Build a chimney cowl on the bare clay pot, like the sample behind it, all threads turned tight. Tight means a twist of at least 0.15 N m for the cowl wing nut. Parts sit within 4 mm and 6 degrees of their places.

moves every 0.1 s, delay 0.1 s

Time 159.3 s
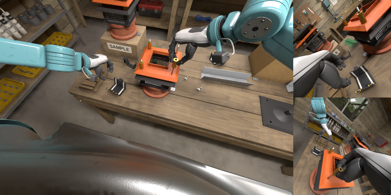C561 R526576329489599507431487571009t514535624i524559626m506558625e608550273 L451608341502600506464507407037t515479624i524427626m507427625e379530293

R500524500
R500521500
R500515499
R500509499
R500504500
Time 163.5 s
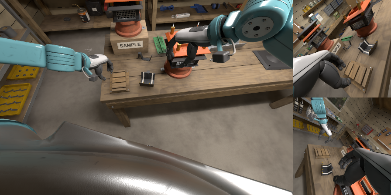C561 R526575329489599507431487571036t515521625i523572626m506572625e611550276 L451608341502600506464507407037t515479624i524427626m507427625e381530292

B469567457
B469566457
B469565458
B470565459
B471564459
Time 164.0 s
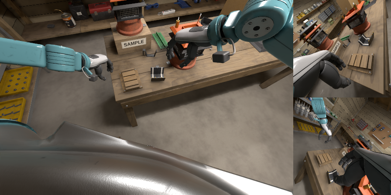C561 R526575329489599507431487571036t515521625i523572626m506572625e611550276 L451608341502600506464507407037t515479624i524427626m507427625e381530292

B471562460
B472560461
B473558463
B474556464
B475553466
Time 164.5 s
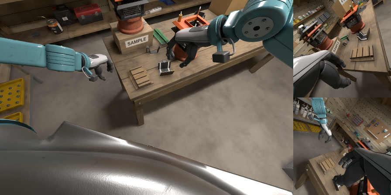C561 R526575329489599507431487571036t515521625i523572626m506572625e611550275 L451608341502600506464507407037t515479624i524427626m507427625e381530292

B476550468
B477546470
B479543472
B481539475
B483536477
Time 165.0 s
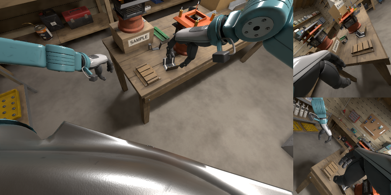C561 R526575329489599507431487571036t515521625i523572626m506572625e610550275 L451608341502600506464507407037t515479624i524427626m507427625e380530292

B485532479
B486527482
B488523485
B491519488
B493514491
